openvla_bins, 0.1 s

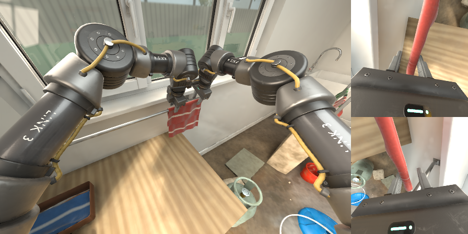R 127 -104 710, -13 50 86, -47 -80 39, 40. L -9 -54 647, -13 50 86, 46 79 -39, 39. Base. Head 3 39. Camera 745, 0 -78 -63

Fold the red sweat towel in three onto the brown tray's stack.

128 127 126 128 128 128 90 128 127 127 128 128 128 89 128 128 128 128 128
